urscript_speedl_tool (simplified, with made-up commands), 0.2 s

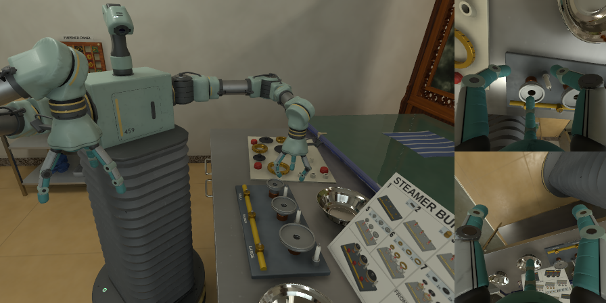R -291 324 486, 0 100 0, 72 0 70, 142, tips 0 -82 147, 71 41 147, -71 41 147. L 253 525 869, 0 100 -1, 67 -1 -74, 74, tips 0 46 146, 38 -22 146, -39 -22 146. Base. Camera 641, 1 45 89, 100 -2 0

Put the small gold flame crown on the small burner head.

right: speedl(in_tool([0.000, 0.002, 0.000, 0.00, 0.00, 0.00]), a=5)
right: rq_move(0)
right: set_thumb([0.000, 0.000, 0.000])
right: set_index([0.000, 0.000, 0.000])
right: set_middle([0.000, 0.000, 0.000])
left: speedl(in_tool([0.228, -0.179, 0.025, -0.02, 0.04, -0.27]), a=5)
left: rq_move(116)
left: set_thumb([0.000, 0.000, 0.000])
left: set_index([0.000, 0.000, 0.000])
left: set_middle([0.000, 0.000, 0.000])
set_base([0.000, 0.000, 0.00])
